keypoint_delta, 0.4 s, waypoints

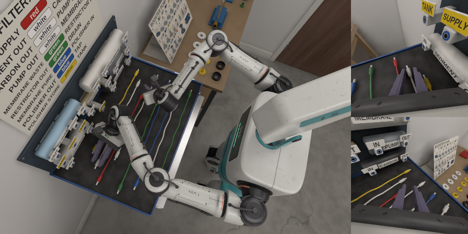R -29 956 537, -29 71 64, 91 0 41, 24. L -235 1013 192, -40 70 -59, -83 0 56, 27. Base. Camera 1030, 9 92 37, 100 -10 0

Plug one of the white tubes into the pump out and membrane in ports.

R500500500 L498501499524502486480502516
